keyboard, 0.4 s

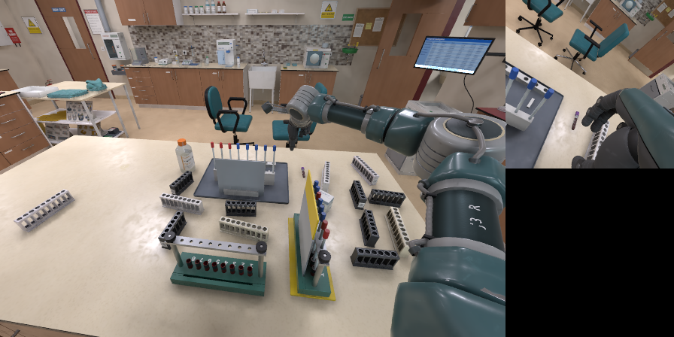R 145 358 659, 2 99 10, 21 -10 97, 39, tips 15 20 124, 24 74 125, 7 74 125, -10 40 66, -21 39 60. Base. Head -29 35. Camera 656, 0 58 81, 100 0 0

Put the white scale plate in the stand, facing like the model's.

> z3 thumb -1 -6 1 index -2 9 1 middle -2 -11 -6
